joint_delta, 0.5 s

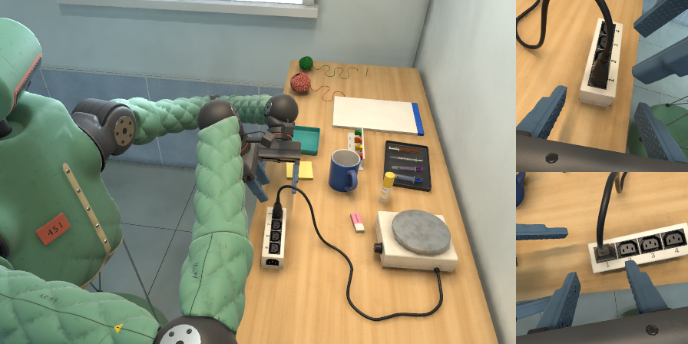R joints 99 4 -82 119 -106 97 97, 513 255 125, 44 13 -89, 29 -96 0, 52. L joints 4 65 12 136 -72 72 -29, 526 315 80, 23 -75 -62, -96 -29 0, 77. Torso joints 447. Base. Camera 774 -423 780, -29 71 -64, 93 37 0

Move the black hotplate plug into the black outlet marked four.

R489504485494484491496500 L546480384503428461510500 B500500500
